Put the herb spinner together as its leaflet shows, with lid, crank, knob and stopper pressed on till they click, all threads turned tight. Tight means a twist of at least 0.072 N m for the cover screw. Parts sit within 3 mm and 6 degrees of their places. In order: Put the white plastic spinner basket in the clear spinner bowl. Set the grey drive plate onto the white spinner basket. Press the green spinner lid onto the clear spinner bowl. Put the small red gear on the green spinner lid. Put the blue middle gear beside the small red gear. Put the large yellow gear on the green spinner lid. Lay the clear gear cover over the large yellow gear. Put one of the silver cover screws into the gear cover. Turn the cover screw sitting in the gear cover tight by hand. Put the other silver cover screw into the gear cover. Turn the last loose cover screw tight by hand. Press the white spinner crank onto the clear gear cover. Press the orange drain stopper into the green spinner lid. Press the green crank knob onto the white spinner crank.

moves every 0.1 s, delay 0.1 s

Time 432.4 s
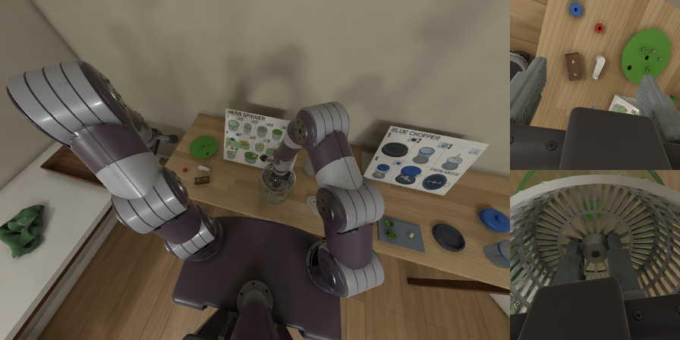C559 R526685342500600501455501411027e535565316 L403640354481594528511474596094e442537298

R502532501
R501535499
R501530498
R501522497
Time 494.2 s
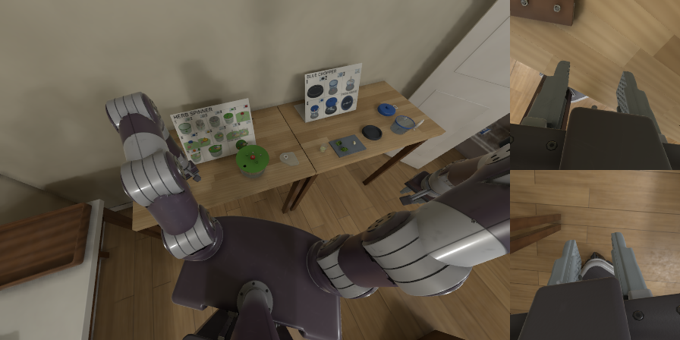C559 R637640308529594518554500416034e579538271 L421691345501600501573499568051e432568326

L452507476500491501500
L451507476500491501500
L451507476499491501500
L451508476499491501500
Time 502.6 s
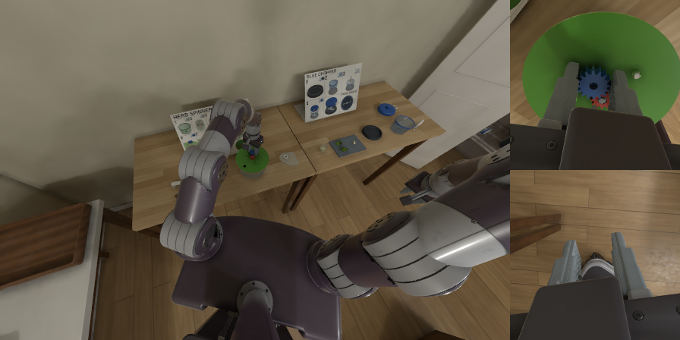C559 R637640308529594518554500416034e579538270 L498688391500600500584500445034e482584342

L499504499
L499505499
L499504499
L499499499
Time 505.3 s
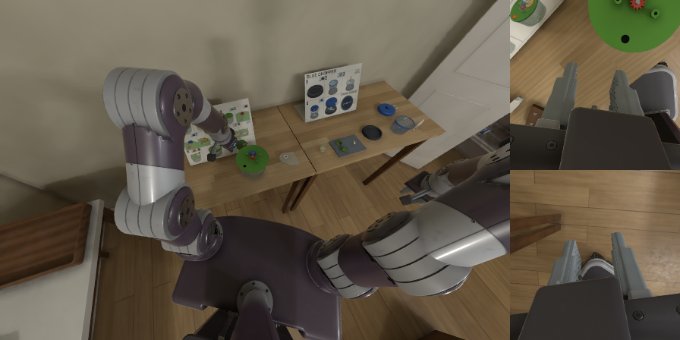C559 R637640308529594518554500416034e579538271 L472645365505594534583515446036e463539300

L495496496
hold
hold
hold
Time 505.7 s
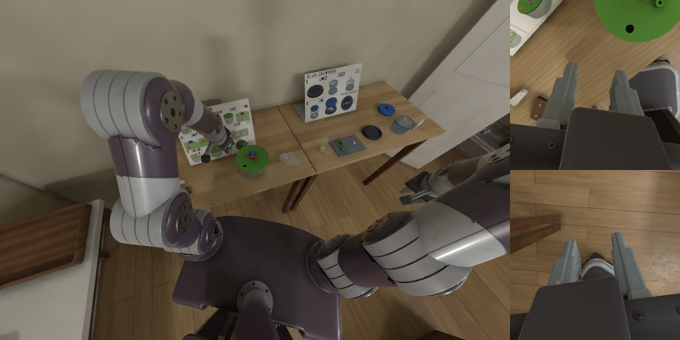C559 R637640308529594518554500416034e579538271 L470643362504594534583516446036e462538296

B503502500
B510506500
B520511500
B529517500
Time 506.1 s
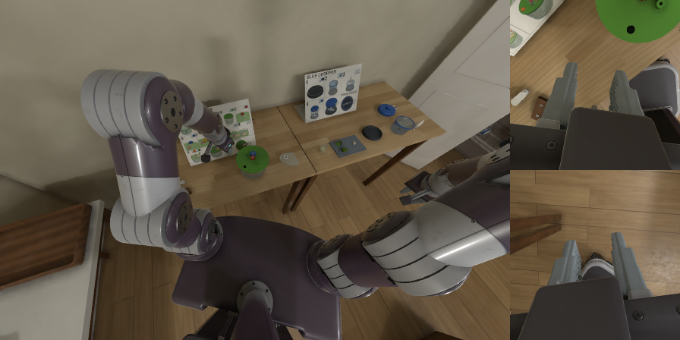C559 R637640308529594519554500416034e579538273 L469642363504594535583516446036e461538298

B538522500
B545526500
B550529500
B554532499
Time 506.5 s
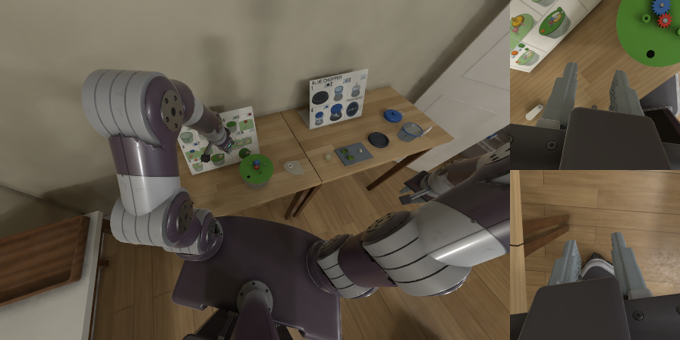C559 R636640308529594519554500416034e579538272 L469643363504594534583516446036e462538297

B555532499
B556532500
B554531500
B549529500
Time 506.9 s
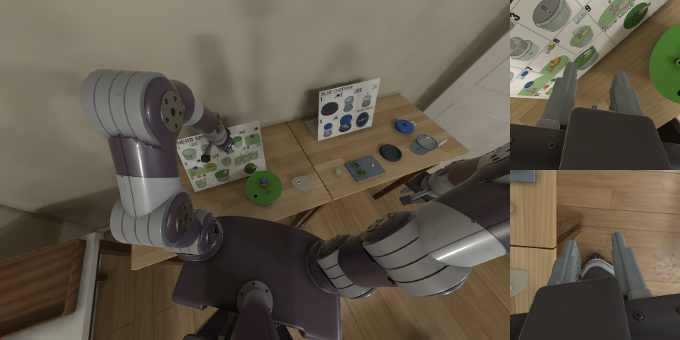C559 R637640308529594518554500416034e579538271 L470643362504594534583516446036e462538296

B545527500
B537522500
B529517500
B519511500
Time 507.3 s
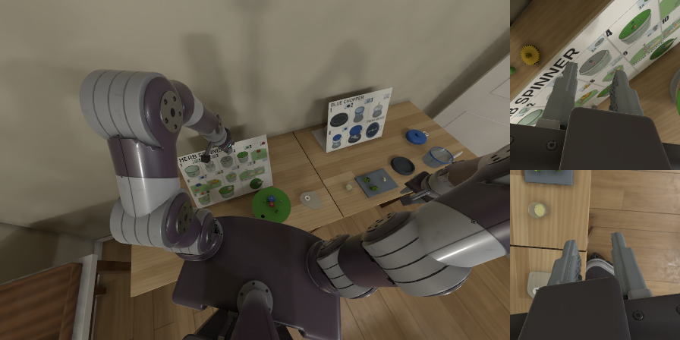C559 R637640307529594518554499416034e580538269 L470643361504594534583516446036e462538294

B510506500
hold
hold
hold
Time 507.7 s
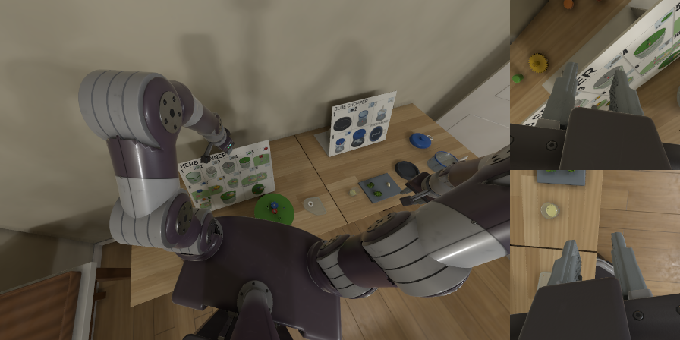C559 R637640307529594518554500416034e579538269 L469643361504594534583516446036e462538294

hold
hold
hold
hold
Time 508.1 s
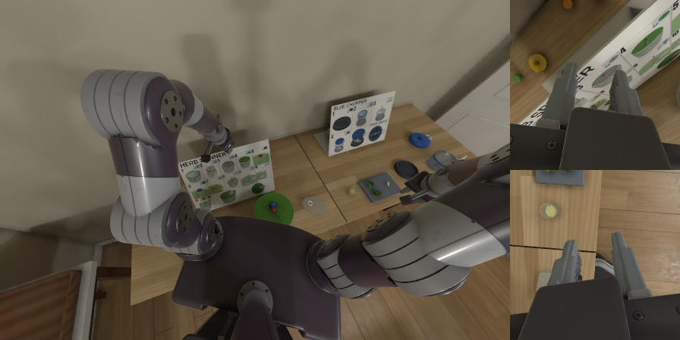C559 R637640308529594518554500416034e579538271 L469643362504594534583516446036e462538297

hold
L497499499
L487498503500500501500
L475497507500499503500
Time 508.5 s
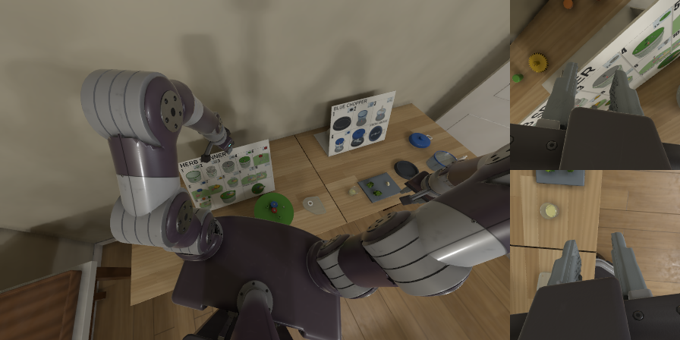C559 R637640308529594518554500416034e579538271 L469643362504594534583516446036e462538296

L462496510500498504500
L453495513500499505500
L449496514498499505500
L447496513495499504500
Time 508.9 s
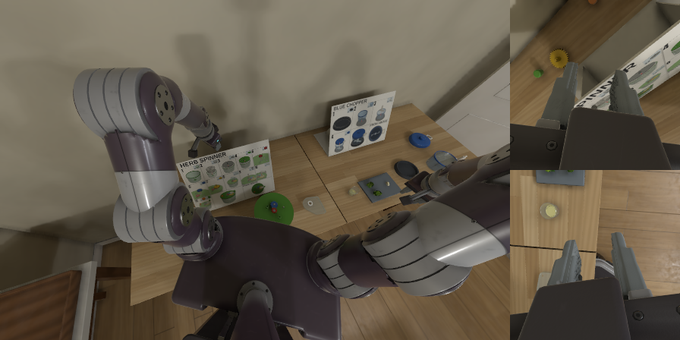C559 R637640308529594518554500416034e579538271 L454641367499594534582520447036e458538299

L448498512492500504500
L448500512489501503500
L452503511487501501500
L458509509487501499500
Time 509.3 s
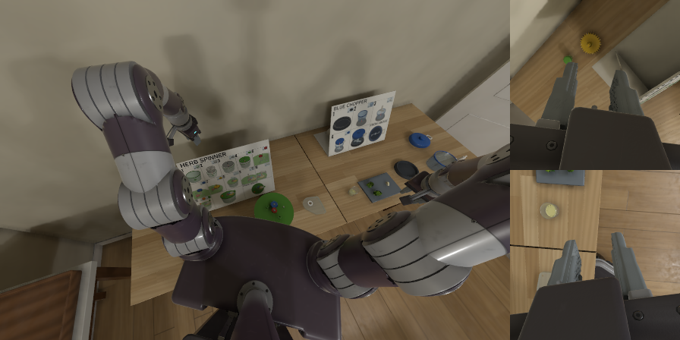C559 R637640308529594518554500416034e579538271 L432640373495597522581517444036e449542308

L472523504488501498500
L486537500490501497500
L495542499494500498500
L499543498497500500500
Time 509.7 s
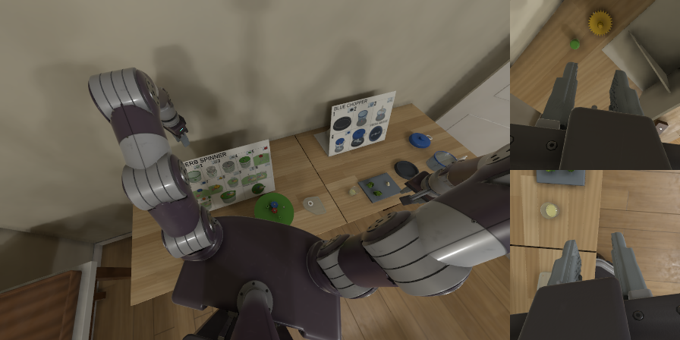C559 R637640308529594518554500416034e580538271 L420650375499600504580503441036e440553321

L501542497499500500500
L501541498
L500542498
L500542499
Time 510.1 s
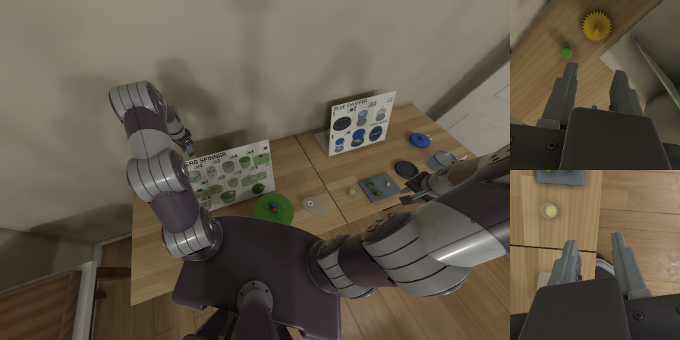C559 R637640308529594518554500416034e579538271 L419670375500600500580500441036e437564329

L500542499
L501541499
L501541498
L500540498
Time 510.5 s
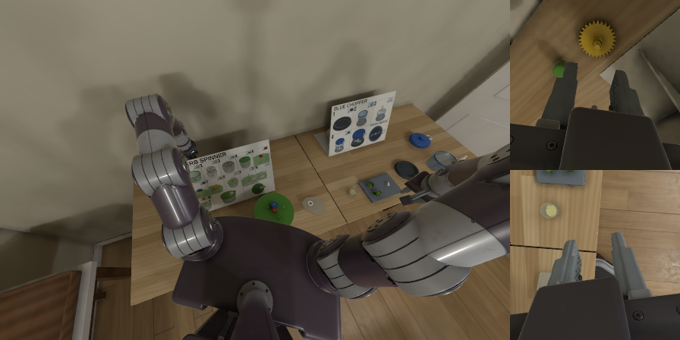C559 R637640308529594518554500416034e579538271 L419688375500600500580500441036e434576335

L500533499
L500524499
L501512499
hold
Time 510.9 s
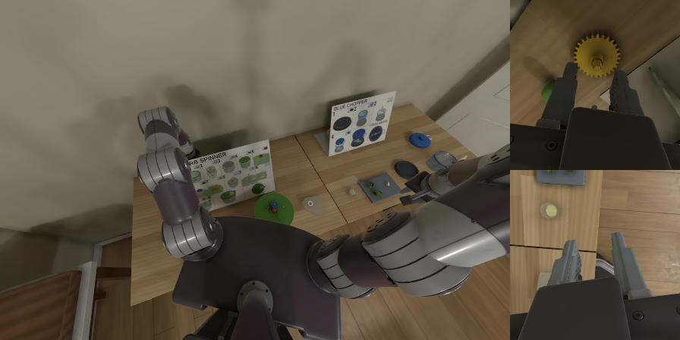C559 R637640308529594518554500416034e579538270 L419703375500600500580500441036e433588339

hold
L500499498
L500501499
L502505500500501500500
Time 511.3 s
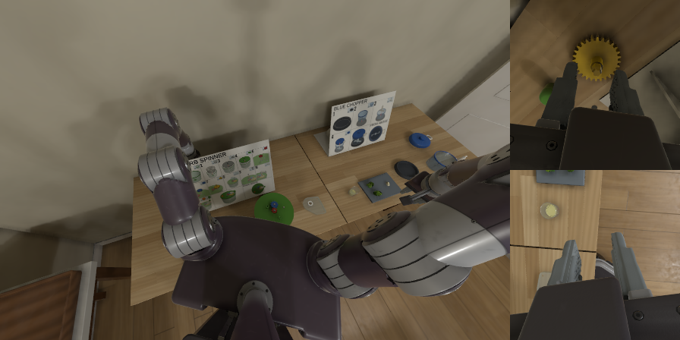C559 R637640308529594518554500416034e579538271 L419704375500600501580500441036e433589340

L504510500
L503513499
L501514499
L500513499
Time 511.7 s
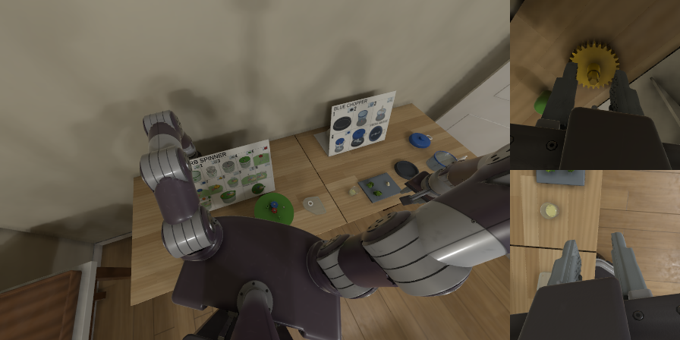C559 R637640308529594518554500416034e579538271 L420708375500600501580500440036e433592341

L499510499
L500506499
hold
hold
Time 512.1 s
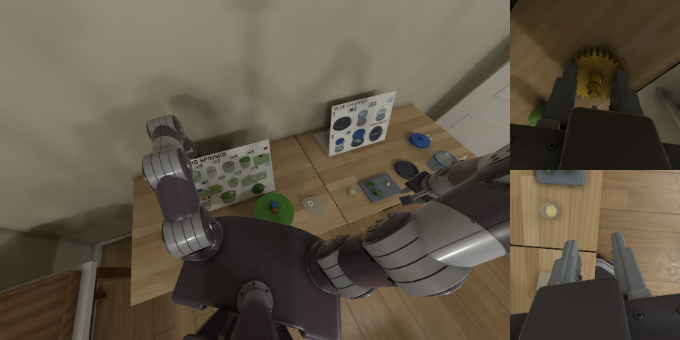C559 R637640308529594518554500416034e579538271 L420713375500600501580500440036e433597341

L500499499500501500464
hold
hold
L500499499
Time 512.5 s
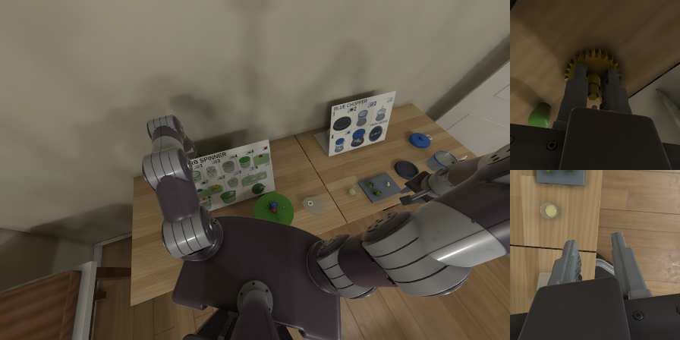C559 R637640308529594518554500416034e579538271 L420713375500600501579500439013e433597341

hold
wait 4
L501499498
hold
L500499499
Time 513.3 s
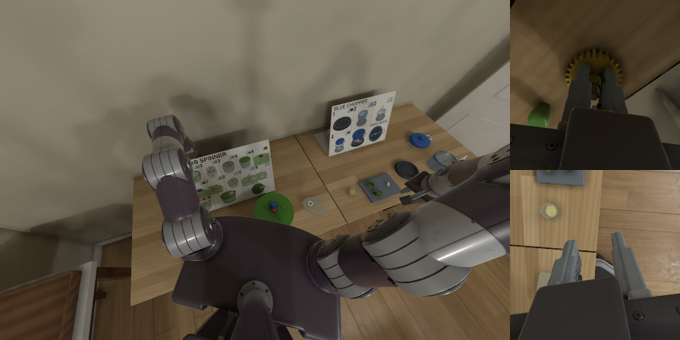C559 R637640308529594518554500416034e579538271 L421713375500600501579500439013e433597341

hold
L500497499
L500486499
L500473499
L500460500
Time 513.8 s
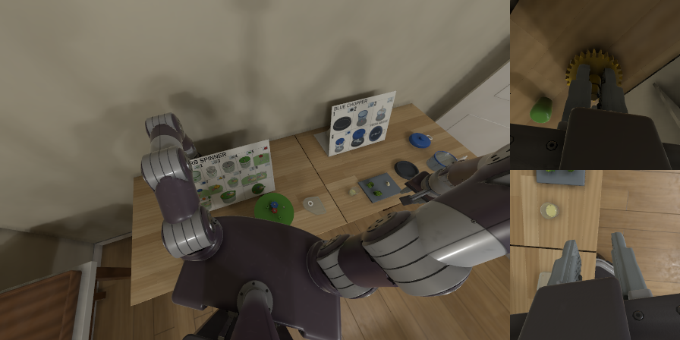C559 R637640308529594518554500416034e579538270 L421709375500600501579501439013e433594341

L500452499
L500447499
L500446500
L500446500
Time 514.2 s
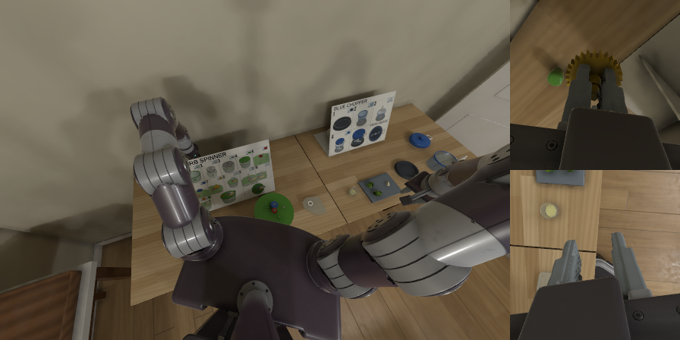C559 R637640308529594518554500416034e579538271 L421688375500600502579501439013e435578336

L500447500
L499446500
L499446500500500500500
L499446500502499501500
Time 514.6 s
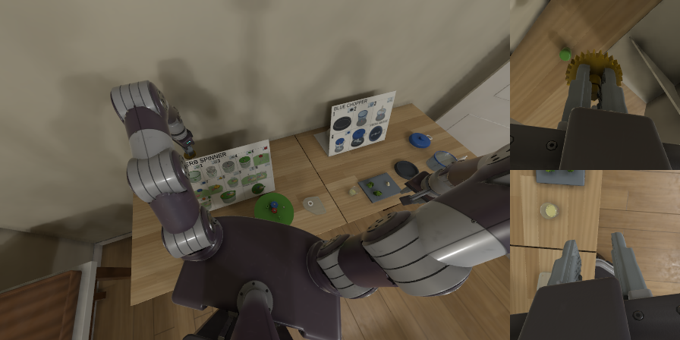C559 R637640308529594518554500416034e579538271 L421665375500600502579501439013e438562328

L500447501504500502500
L501447501507501503500
L504451500510501503500
L515462497510503503500
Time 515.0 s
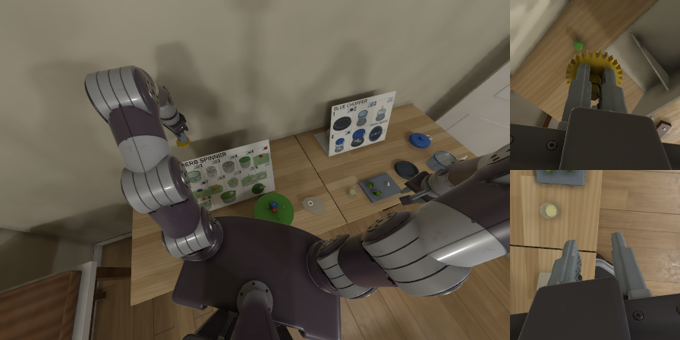C559 R637640308529594518554500416034e579538271 L421642376496599511579510439013e443549317

L527474494509507503500
L538486491509510503500
L547495487509511502500
L551499485507513501500
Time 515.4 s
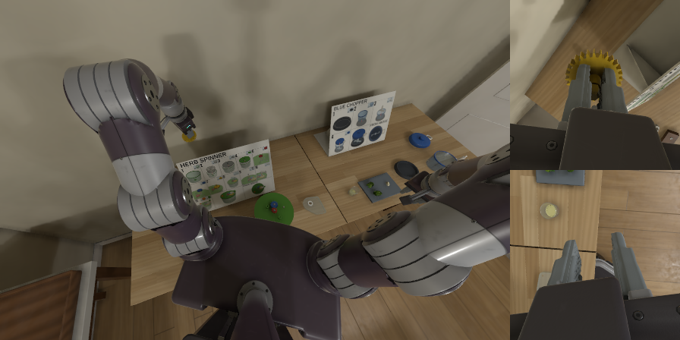C559 R637640308529594518554500416034e579538271 L435633373493596526571523433013e451540304

L551501485505514500500
L550503485504514499500
L550505485502515498500
L550506485501515498500
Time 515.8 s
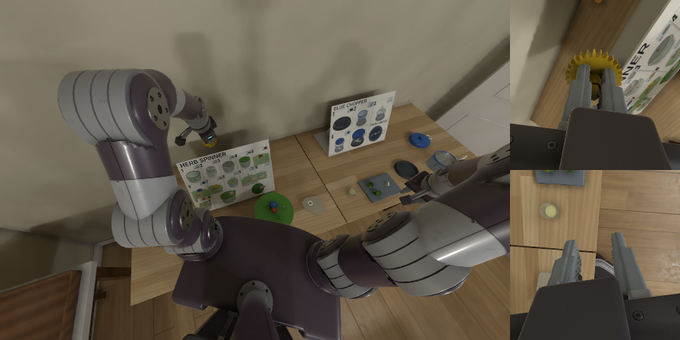C559 R637640308529594518554500416034e579538271 L457634367498594534556530422013e458536294

L547507485500514499500
L537505488500512499500
L526504492500509498500
L514502496
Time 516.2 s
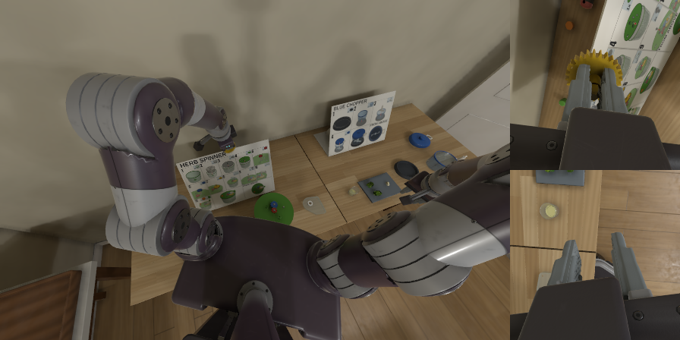C559 R637640308529594518554500416034e579538271 L475637361505594535540530413013e462536291

hold
hold
hold
L499499499
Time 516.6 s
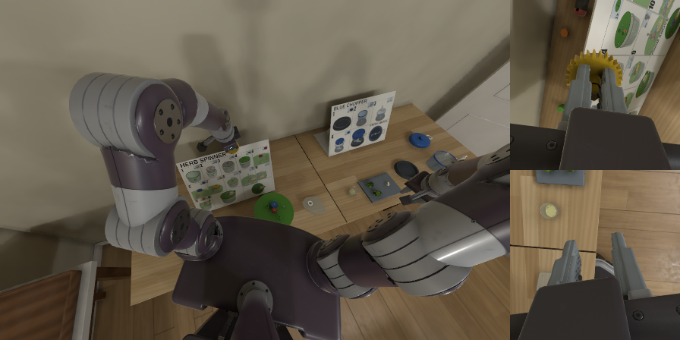C559 R637640308529594518554500416034e579538271 L478637361507594535539529413013e463536291

hold
B497495500
B491488500
B484479500
B477471500
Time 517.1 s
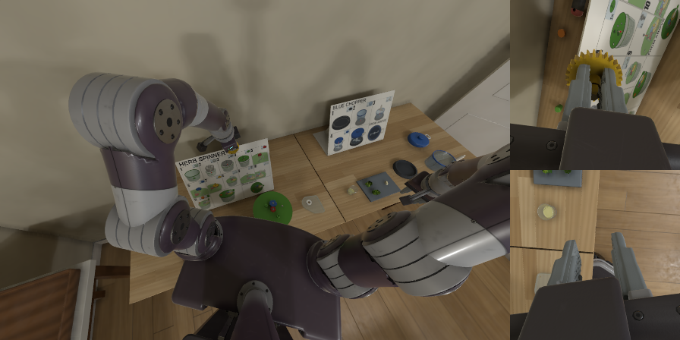C559 R637640307529594518554499416034e580538269 L478637360507594534539529412013e465536289

B472464500
B468458500
B464452500
B462450500
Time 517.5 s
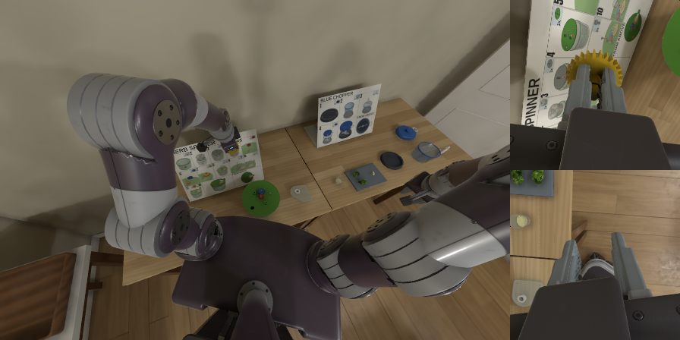C559 R637640307529594518554500416034e577538273 L478637360507594535539529413013e461536293

B460448500
B460449500
B461450500
B463452500
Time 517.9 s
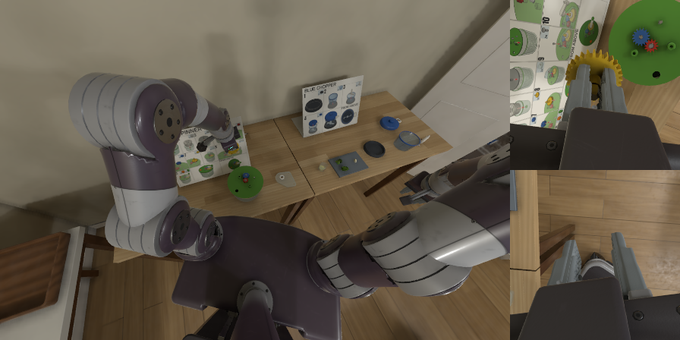C559 R637640308529594518554500416034e576538274 L477637361507594535539529413013e460536294

B467457500
B472463500
B477470500
B483477500
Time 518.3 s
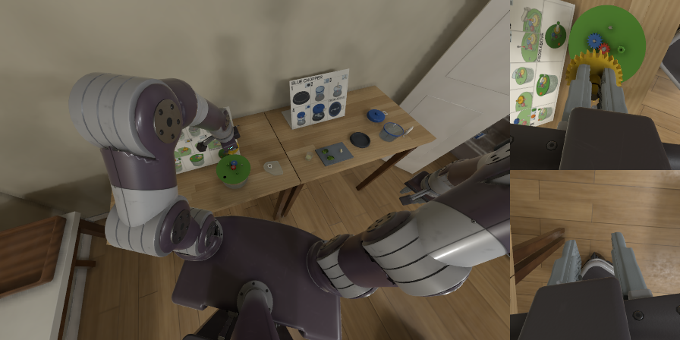C559 R636640308529594519554500416034e576538274 L477637361507593535539530413013e461536294

B489485500
hold
hold
hold
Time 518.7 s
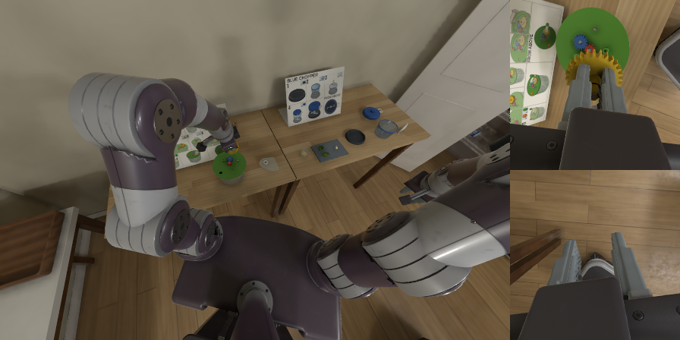C559 R636640308529594519554500416034e578538272 L477637361507593535539530413013e462536292

hold
hold
hold
hold
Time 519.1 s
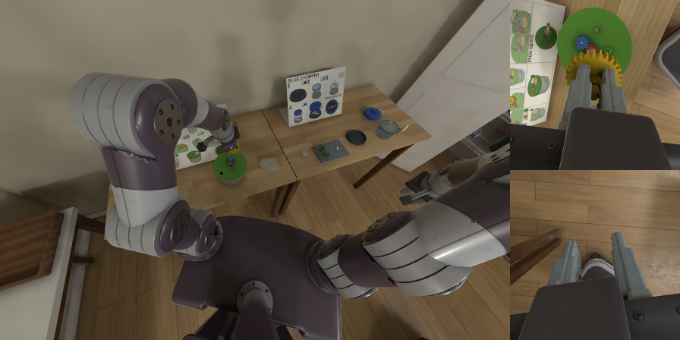C559 R637640308529594518554500416034e579538271 L478637360507594534539529413013e463536291

hold
hold
L499510504498500500500
L500521508495500501500
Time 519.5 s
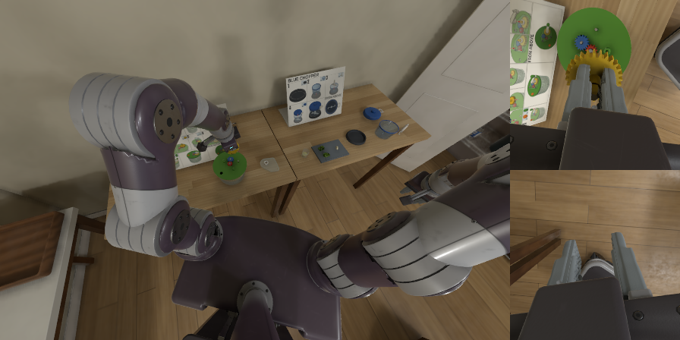C559 R637640308529594518554500416034e579538271 L478637361507594534539529412013e463536291

L501530512492500502500
L501536515491500502500
L501540517491500502500
L501542517490500502500
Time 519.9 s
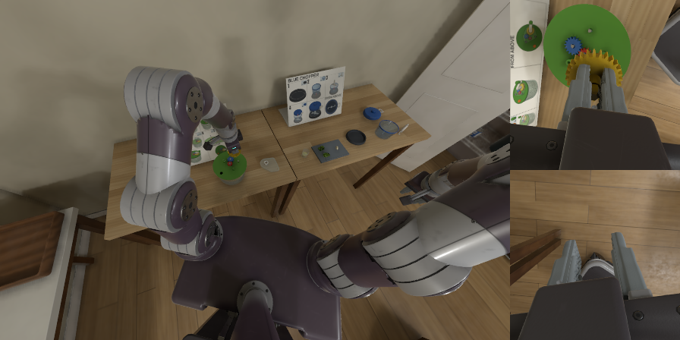C559 R637640308529594518554500416034e579538271 L478652367504598521538518409013e466543307

L501542516490500502500
L500541516491500502500
L500539514492500501500
L500535510494500501500
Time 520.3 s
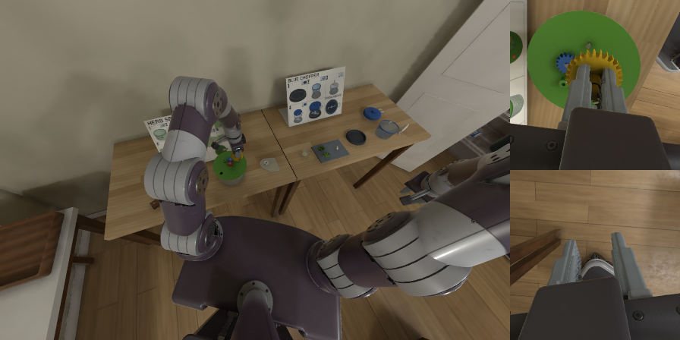C559 R637640308529594518554500416034e579538271 L479671374501600505537504407013e470558326

L500528505
L500519502500500500500
L499509500
L499502499
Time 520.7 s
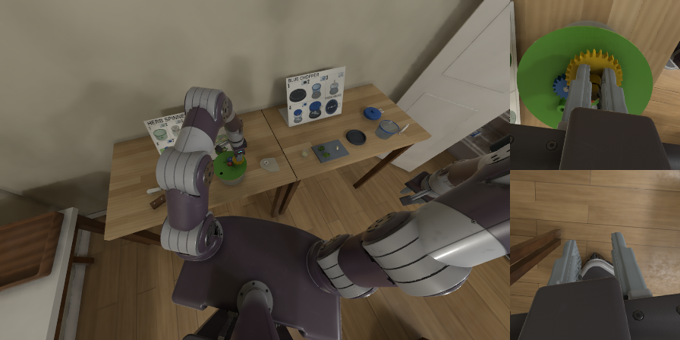C559 R637640308529594518554500416034e579538270 L479682376500600500537500407013e471569335

hold
hold
L499500499
L499502500
L499503500
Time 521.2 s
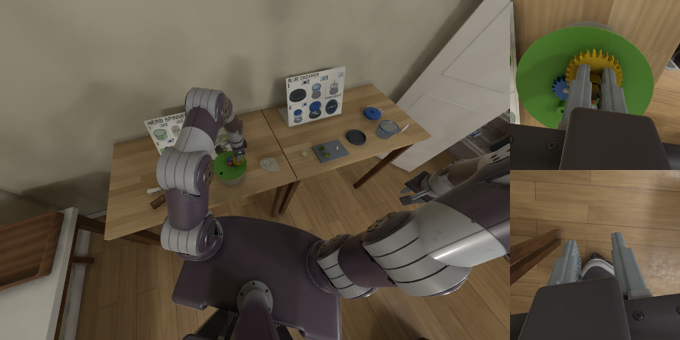C559 R637640308529594518554500416034e579538271 L479683377500600501537501407013e471570335

L499503500
L499504500
L499504500
L499504499
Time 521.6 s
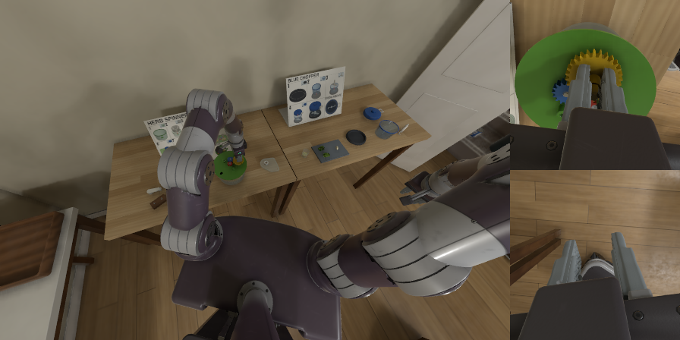C559 R637640308529594518554500416034e579538271 L479684377500600501537501407013e471572336

L499504499
L499504499
L499504499
L499504499
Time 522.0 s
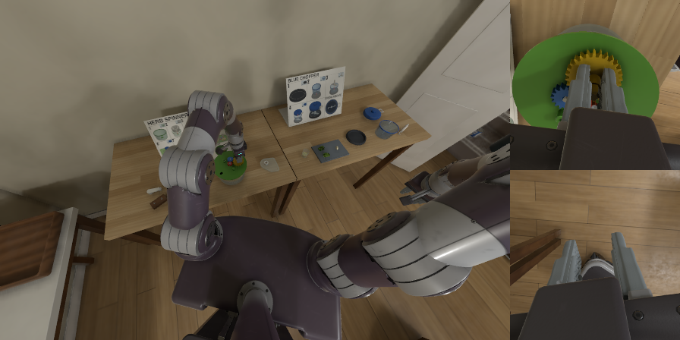C559 R637640308529594518554500416034e579538271 L479687377500600501537501407013e471573337

hold
L499499499
hold
hold
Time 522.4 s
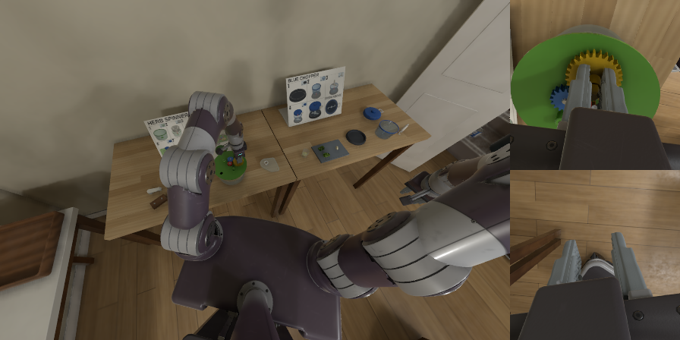C559 R637640308529594518554500416034e579538271 L479687377500600501537501407013e471574337

hold
hold
hold
L500499499500500500523
hold
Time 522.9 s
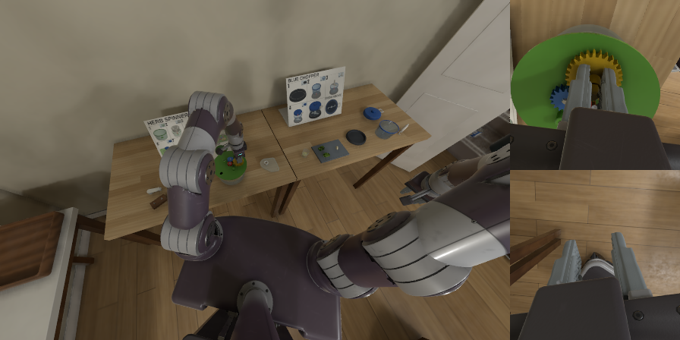C559 R637640308529594518554500416034e579538271 L479687377500600501537501407013e471574337

hold
hold
L499495499
L499483499
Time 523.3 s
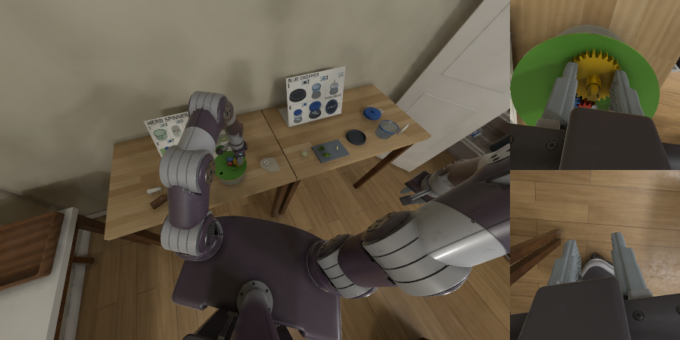C559 R637640308529594518554500416034e579538271 L479687377500600501537500407036e471574337

L502473500501500500508
L508472503503502499500
L517483507506504498500
L530502513510507498500
